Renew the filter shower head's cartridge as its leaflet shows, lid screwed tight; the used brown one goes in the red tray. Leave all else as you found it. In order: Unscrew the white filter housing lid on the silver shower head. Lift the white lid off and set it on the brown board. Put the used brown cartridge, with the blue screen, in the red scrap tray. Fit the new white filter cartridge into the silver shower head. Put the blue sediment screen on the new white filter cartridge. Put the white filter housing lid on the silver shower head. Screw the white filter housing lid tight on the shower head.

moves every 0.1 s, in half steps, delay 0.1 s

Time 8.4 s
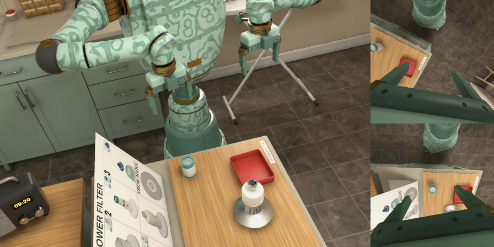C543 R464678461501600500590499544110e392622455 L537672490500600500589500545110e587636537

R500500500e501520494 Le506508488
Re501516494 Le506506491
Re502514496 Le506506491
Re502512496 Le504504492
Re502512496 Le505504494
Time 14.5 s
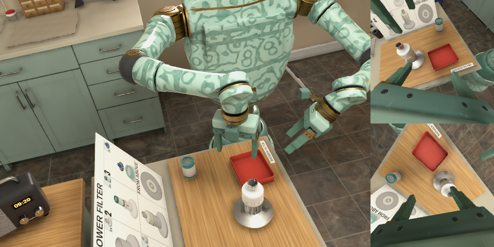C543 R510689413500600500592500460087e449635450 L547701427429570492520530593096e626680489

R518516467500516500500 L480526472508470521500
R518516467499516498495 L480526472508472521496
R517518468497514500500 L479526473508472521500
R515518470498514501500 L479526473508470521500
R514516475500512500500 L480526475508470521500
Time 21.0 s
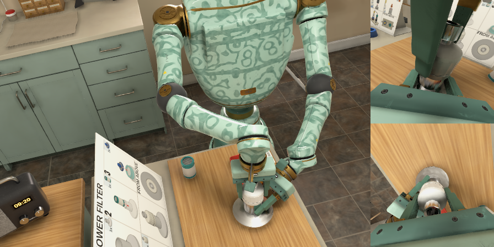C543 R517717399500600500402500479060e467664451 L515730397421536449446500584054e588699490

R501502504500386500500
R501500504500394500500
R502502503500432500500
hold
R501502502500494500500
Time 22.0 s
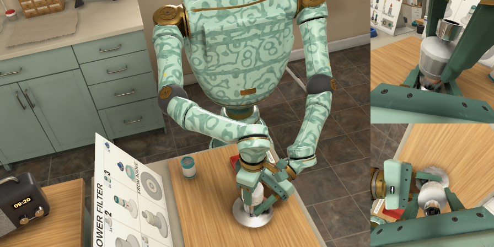C543 R517717399500600500449500414060e467666451 L515730397421536450446500584054e588699490

hold
hold
R500498503
R500498503500508500500
R498498501500546500500
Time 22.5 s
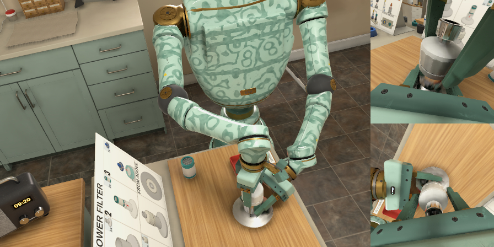C543 R518717400500600500449500414071e467666451 L515730397422536450446500584054e588699490

R500498500498588501500
R498498501497608500500
R500498503499612498500
R498498501499614498500
R500500500500612500500
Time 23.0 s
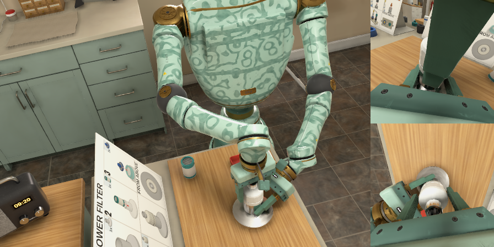C543 R518717399500600500402500482071e466664451 L515730397422536450446500584053e588699490

R498500501498612501500e498484497
R500498503497612500500
R500498503499612498500
R500498500499612498500
R500498500500612500500
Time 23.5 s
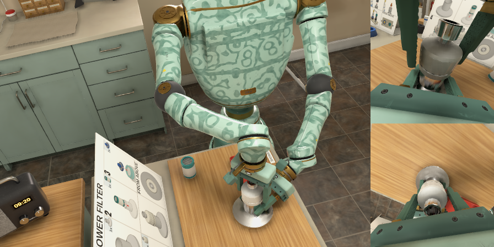C543 R517717399500600500435500576071e466661450 L515730397422536450446500584053e587699490

R500498503500610500500
R500498503499610498500
R498498501497612500500
R500498500499612498500e499480496
R501498502499612498500
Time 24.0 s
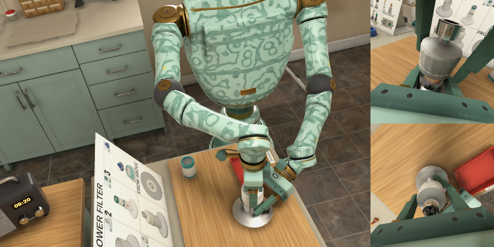C543 R517717399500600500533500595071e465657449 L515730397422536450446500584053e587699490

R498498501500612500500
R498500501500612500500
R501498502499612498500
R501498502497612500500
R498498501499612498500
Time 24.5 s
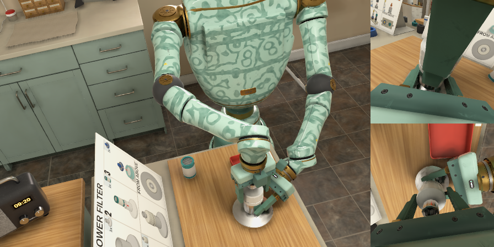C543 R518717399500600500598500519071e466654449 L515730397422536450446500584053e587699490

R500498503499604498500
R498498501500566500500
R501498502500524500500
hold
hold
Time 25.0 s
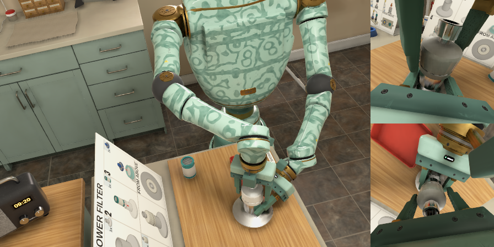C543 R518717399500600500591500459071e466652448 L515730397422536450446500584053e587699490

R498498501500498500460
R498500501500498500460
R500500503500500500460
R502500503500500500490
R503500500500492500490
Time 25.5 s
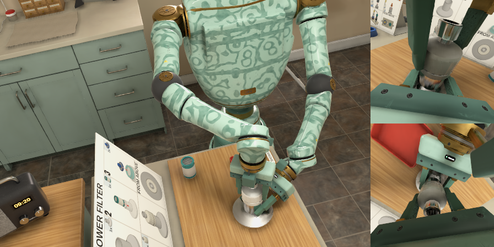C543 R517717399500600500591500460059e465652448 L515730397422536450446500584054e588699490

R503500500500454500490e501500502
R502500503500412500500
R502500503502390499500
R502500503503388500500
R502500503503386500500
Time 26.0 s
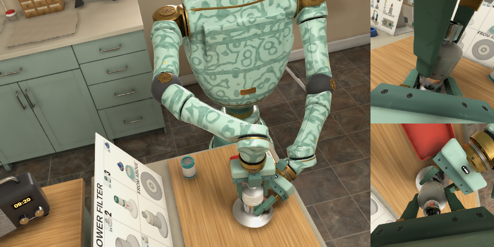C543 R517717399500600499598500522059e465654449 L515730397422536449446500584053e587699490

R502500503501386502500
R502500503501386502500
R502500503502386503500
R502500503502388503500
R502500503502388503500
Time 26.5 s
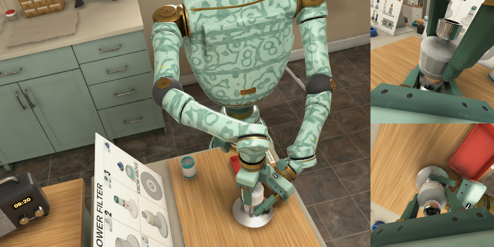C543 R517717399500600499530501595059e465658449 L515730397421536449446500584053e587699490

R502500503501386502500
R502500503501386502500
R502500503501386502500
R502500503502384503500e507506500
R502500503502386503500
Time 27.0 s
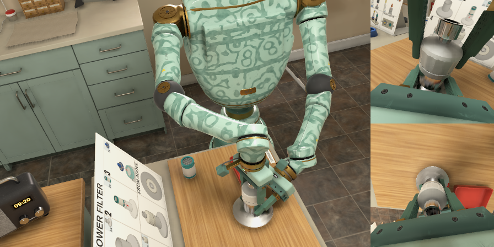C543 R517717399501600499432501574059e465662450 L515730397421536449446500584053e588699490

R502500503502388503500
R502502503501386502500
R502502503501386502500
R502502503501388502500
R502502503502386503500
